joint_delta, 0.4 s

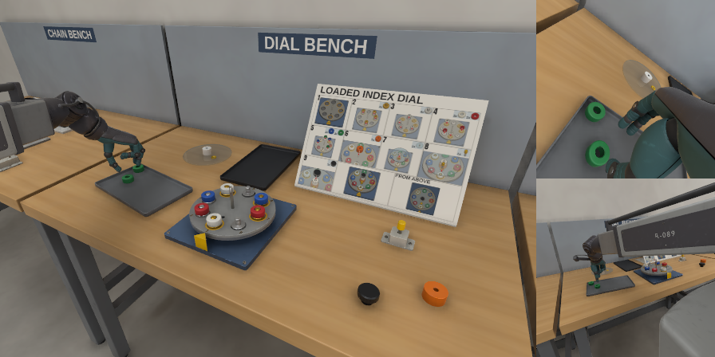R joints -24 82 78 -27 -54 47, 665 219 63, 0 -1 -100, 98 -22 1, 42, tips 15 19 122, 24 76 123, 6 76 123, -9 31 78, -18 33 70. Torso joints 618. Base. Camera 138 -590 494, 74 45 -50, 50 -86 -3

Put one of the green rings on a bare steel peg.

R488488502495506517499t500500500i500500500m500500500r500500499l500500500
